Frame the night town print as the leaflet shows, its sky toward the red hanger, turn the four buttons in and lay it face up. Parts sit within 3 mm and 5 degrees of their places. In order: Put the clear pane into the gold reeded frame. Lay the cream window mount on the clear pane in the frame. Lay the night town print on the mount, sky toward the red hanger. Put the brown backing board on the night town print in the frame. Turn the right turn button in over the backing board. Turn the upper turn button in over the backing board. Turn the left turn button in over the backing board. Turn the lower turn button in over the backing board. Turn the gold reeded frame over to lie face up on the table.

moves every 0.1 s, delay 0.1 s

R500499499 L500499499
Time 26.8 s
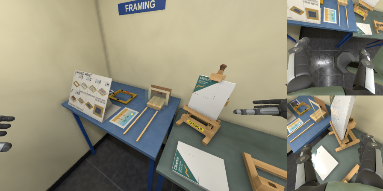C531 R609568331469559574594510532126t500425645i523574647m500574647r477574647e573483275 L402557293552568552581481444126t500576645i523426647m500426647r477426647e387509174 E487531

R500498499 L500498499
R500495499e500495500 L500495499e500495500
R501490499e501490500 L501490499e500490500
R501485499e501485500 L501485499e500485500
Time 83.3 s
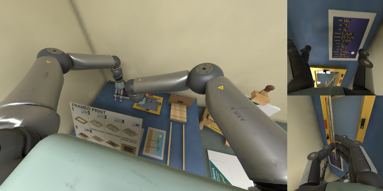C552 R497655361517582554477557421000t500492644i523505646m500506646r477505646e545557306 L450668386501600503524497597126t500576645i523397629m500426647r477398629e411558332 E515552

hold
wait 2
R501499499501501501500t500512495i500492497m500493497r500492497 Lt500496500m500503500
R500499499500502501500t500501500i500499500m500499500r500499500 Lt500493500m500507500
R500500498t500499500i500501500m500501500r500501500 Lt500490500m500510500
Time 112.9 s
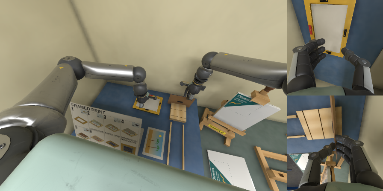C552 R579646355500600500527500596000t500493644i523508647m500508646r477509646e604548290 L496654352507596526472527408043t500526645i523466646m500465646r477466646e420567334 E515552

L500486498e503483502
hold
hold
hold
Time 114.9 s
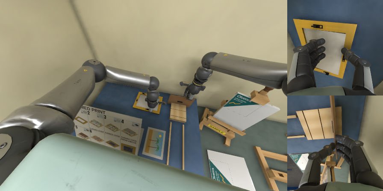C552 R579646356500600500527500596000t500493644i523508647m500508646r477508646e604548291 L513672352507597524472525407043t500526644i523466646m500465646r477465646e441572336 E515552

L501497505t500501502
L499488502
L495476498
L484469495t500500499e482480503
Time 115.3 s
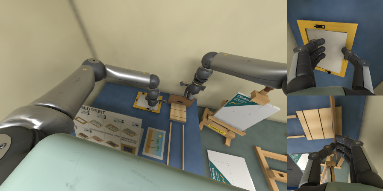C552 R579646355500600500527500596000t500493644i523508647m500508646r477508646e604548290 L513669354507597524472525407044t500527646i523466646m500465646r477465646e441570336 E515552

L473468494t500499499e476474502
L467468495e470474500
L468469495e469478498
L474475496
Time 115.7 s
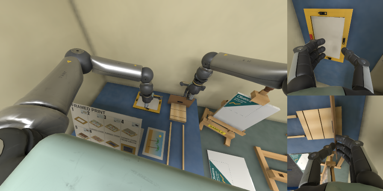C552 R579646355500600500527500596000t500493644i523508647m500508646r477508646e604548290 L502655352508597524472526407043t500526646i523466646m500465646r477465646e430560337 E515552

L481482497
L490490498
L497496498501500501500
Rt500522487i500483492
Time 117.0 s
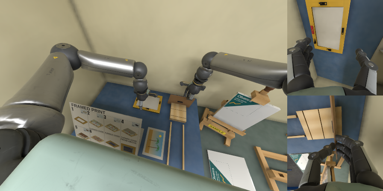C552 R579646355500600500527500596000t500493644i523508647m500508646r477508646e604547290 L496648352507597525472526408126t500577642i523423643m500422643r477421642e422555335 E515552

Lt500513490r500490492
Lt500505495
Lt500505496r500497498
L500501500499500500500t500501500i500502501m500502501r500502501
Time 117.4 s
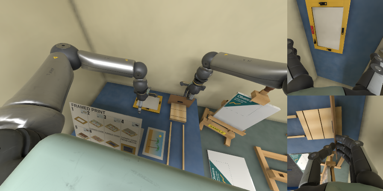C552 R579646355500600500527500596000t500493644i523508647m500508646r477508646e604547290 L496648352507597525472526408126t500599627i523399629m500399629r477400630e422555335 E515552

L501509509496500501500t500497504i500506504m500506504r500506504
L503518519492499502500t500495504i500506503r500506503
L504525525490499502500t500494505i500506503m500506503r500506503
L505528527489499502500t500494505i500505503m500505503r500505503
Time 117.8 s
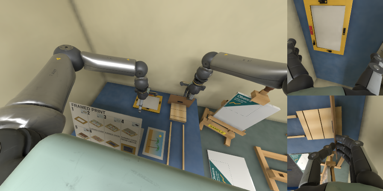C552 R579646355500600500527500596000t500493644i523508647m500508646r477508646e604548290 L496653356505598519472520406126t500599628i523404632m500403632r477404633e424557336 E515552

L505529528488498503500m500504502
L504529527489498503500t500498501i500502501m500501500
L503527522491499502500t500494503i500504502m500504502r500504502
L502523516494499502500t500499500i500501500m500501500r500501500
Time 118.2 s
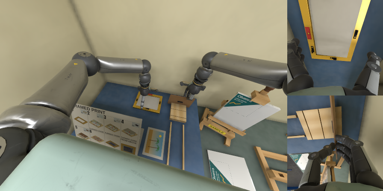C552 R579646355500600500527500596000t500493644i523508647m500508646r477508646e604547290 L498666368501600501474501403126t500594633i523409635m500408635r477409635e437565337 E515552

L501519508497499501500t500497502i500501501m500502501r500502501e527510497
L500516502t500494504i500503502m500503502r500503502
L499512500t500490506i500505503m500505503r500505503
L499509499t500492505
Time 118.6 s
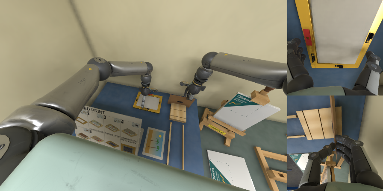C552 R579646355500600500527500596000t500493644i523508647m500508646r477508646e604547290 L499675373499600494475494403126t500590635i523411637m500411636r477412637e447570335 E515552

L499505498t500506497i500496498m500497499r500496498
Lt500508496m500495498
Lt500508496m500496498
L499500499t500505497
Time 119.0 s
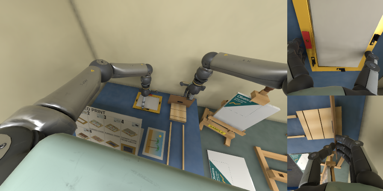C552 R579646355500600500527500596000t500493644i523508647m500508646r477508646e604548290 L499678373499600494475494403126t500591635i523411637m500411637r477411637e448571335 E515552

Ri500482491 Lt500502498
hold
hold
Lt500499501
Lt500495504i500504503m500504503r500504503
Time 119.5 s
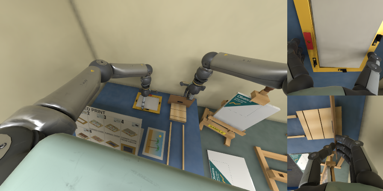C552 R579646355500600500527500596000t500493644i523508646m500508646r477508646e604548290 L499678373499600495475495403126t500595632i523409636m500409636r477410636e448571335 E515552

Lt500491506i500508505m500507505r500507505
Lt500488508i500510507m500510507r500510507
Lt500487509i500505504m500505504r500505504
Li500504503m500505504r500505504
Lt500492505i500505503m500505503r500505503
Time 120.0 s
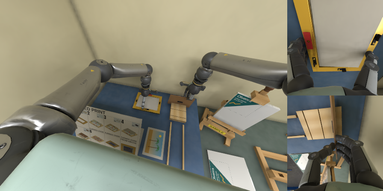C552 R579646355500600500527500596000t500493644i523508646m500508646r477508646e604548290 L499678373499600494475494403126t500590636i523417642m500417642r477417642e448571335 E515552

Li500502501m500503501r500503501
Lt500491505i500502501m500503501r500504501
Lt500489505i500503501m500504501r500504501
Lt500488506i500504501m500504502r500504502
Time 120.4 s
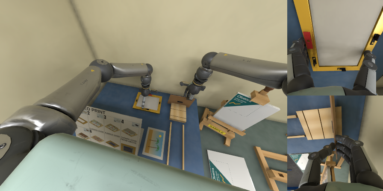C552 R579646355500600500527500596000t500493644i523508646m500508646r477508646e604548290 L499677373499600494475494403126t500587638i523420643m500421643r477421643e449571335 E515552

Lt500487507m500504502r500504502
L499501498i500503502m500504502r500504502
L499501498t500487507i500503502r500505502
L499501498t500486506i500505502m500505502r500505502
L499500498t500484507i500506503m500506503r500506503
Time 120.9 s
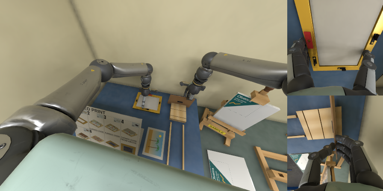C552 R579646355500600500527500596000t500493644i523508646m500508646r477508646e604548290 L499677373499600494475493403126t500585640i523421644m500422644r477422644e449571335 E515552

L499500498t500484507m500507503r500506503
Lt500486506i500505502r500505502
L499501498t500489505
Lt500491504
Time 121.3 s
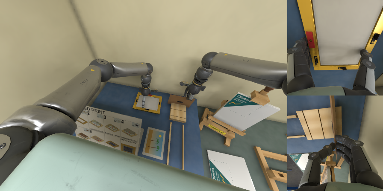C552 R579646355500600500527500596000t500493644i523508646m500508646r477508646e604548290 L499676373499600493475493403126t500579643i523425646m500425646r477425646e449571335 E515552

Lt500494503i500501501m500502501r500502501
Lt500496502m500501501r500501501
Lt500497501i500499500m500500501r500500501
Lm500499500
Lt500498501r500500499
Lt500496502i500502501m500502500r500502500
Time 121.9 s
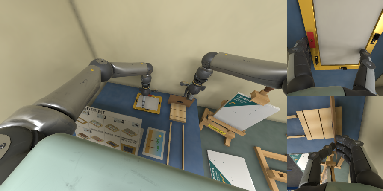C552 R579646355500600500527500596000t500493644i523508646m500508646r477508646e604548290 L499676373499600494475494403126t500579643i523425646m500425646r477426647e448570335 E515552

R499493498 L499496498
R500482498 L499485500t500499500i500497498m500497498r500496498
R499472497500496500500 L498475501502504500500t500499500i500499499m500498499r500498499
R496472497502489499500 L498468500502510500500t500503498i500496498m500496498r500496498
R493479498502481499500 L495472500502517501500
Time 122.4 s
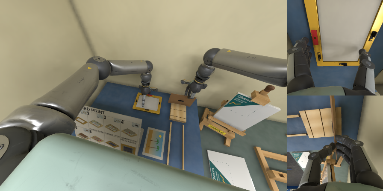C552 R579640355500600500525500597000t500493644i523508646m500508646r477508646e605544289 L499671373499600495473495404126t500577644i523424646m500425646r477425645e446567336 E515552

R489484500503474499500e495487501 L491480502502524501500i500498499
R484488500503470499500e493486502 L488486503502529502500
R480489499502469498500e491487503 L485486504503531502500
R475489498502469498500e488489506 L483485504502531502500e491481501
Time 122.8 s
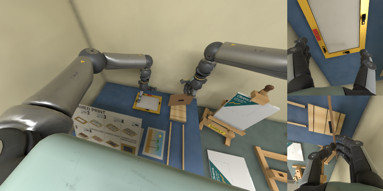C552 R576633355501600504495496600000t500493644i523507646m500508646r477508646e604538289 L497662375497600498447497415126t500579643i523422645m500422644r477423644e442559337 E515552

R473489496501470498500e485489507 L481485504502530502500e492481500
R472489496500470498500t500521488i500482490m500487494 L482486504502530503500
R472490496499470498500 L483487503502530503500
R472492496499470497500 L484488503502530503500
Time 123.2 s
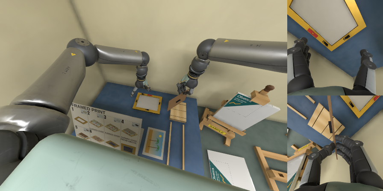C552 R564628355502600506445496584000t500493644i523507646m500508646r477508646e599532290 L489655377494600505412497453126t500579642i523422644m500422644r477422644e437551337 E515552

R473494495499470496500 L485489502501530503500
R474495494498470496500 L487491500501529504500e495486498
R475496493498470496500e474489508 L489491499502530504500e495485499
R476497493499470495500 L491492499502530504500e494486497
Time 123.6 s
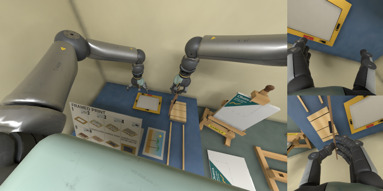C552 R553626353504600506417500556000t500493644i523507646m500508646r477508646e591528294 L483651379493599509401494491126t500579642i523422644m500422644r477422644e432544336 E515552

R478498493499470494500 L492494498502530504500
R480500493499471494500 L494496497502530504500
R482501493499471493500 L495496498502530504500e491499499
R483503493500470493500 L496497498502529504500e488508500
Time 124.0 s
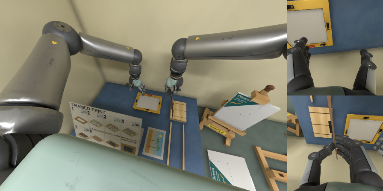C552 R542625351511599507401510507000t500493644i523507646m500508646r477508646e581523296 L479648379493598517410487541126t500579642i523422644m500422644r477422644e429538335 E515552

R483504493501470493500 L497497498503530504500e486508499
R484506493501470493500 L497498497503530504500
R486506494501471493500 L498497498503530504500e488504498
R486507495502471493500 L498498498503530504500
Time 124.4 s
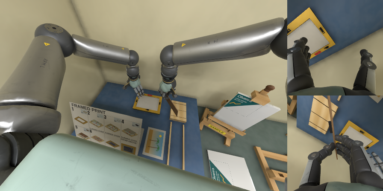C552 R536627349517598513407520469000t500493644i523507646m500508646r477508646e572520297 L477648379495597522433481572126t500579642i523422644m500422644r477422644e422540334 E515552

R486508495503470493500e483495501 L498499498504530504500
R485508496503470494500e486496501 L498497500504530504500e486503497
R485509497503471495500e489498501 L497497501504530504500
R485510499504471496500e491500501 L496497501504530503500e482504495
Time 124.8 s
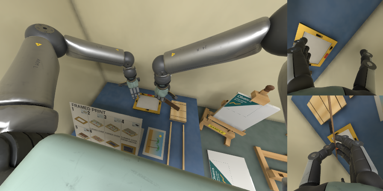C552 R528631348519595525437532429000t500493644i523507646m500508646r477508646e565518298 L476647379502596528478473594126t500579642i523422644m500422644r477422644e416540333 E515552

R484510500505470496500 L495496502503530502500e482503494
R483510500505470497500 L494496503503530502500e479507493
R482510501504470498500e510513505 L494496504504530502500e479507493
R484509501504473499500e514517506 L494496504503527502500
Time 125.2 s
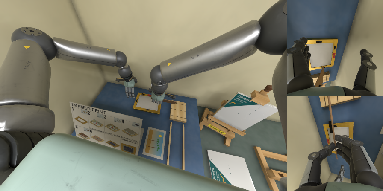C552 R521636349511592538476540411000t500493644i523507646m500508646r477508646e561518298 L474646381511595530522468592126t500579642i523422644m500422644r477422644e407542330 E515552

R488508501503479500500e509510503 L496496503502521501500
R493504501502486500500 L498496502502514501500
hold
L500499499500501500500
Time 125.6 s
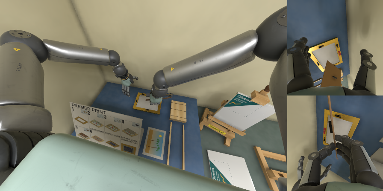C552 R515640350499590544506544410000t500493644i523507646m500508646r477508646e565522300 L472645382519594529551466579126t500579642i523422644m500422644r477422644e401542327 E515552

hold
hold
L501499498
hold
R493503500501500500500
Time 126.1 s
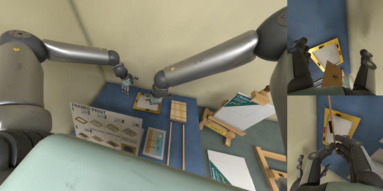C552 R514639350498590544507544410000t500493644i523507646m500508646r477508646e565522300 L472645382519594528552466578126t500579642i523422644m500422644r477422644e401542327 E515552

R481510502503501501500
R471515504505502501500e482530512
R467517505506503501500e483542514
R474518503507503501500e486539511
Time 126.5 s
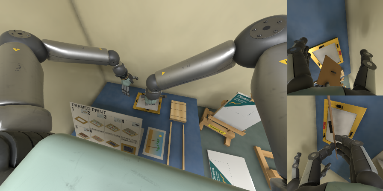C552 R505644352498588548504548412000t500493644i523507646m500508646r477508646e560528303 L472645383519594528552466578126t500579642i523422644m500422644r477422644e401542327 E515552

R488516501507501501500e494527506
R496513501506502501500e498523504
R499509503505505501500e496523504
R495506506504509500500e489524503
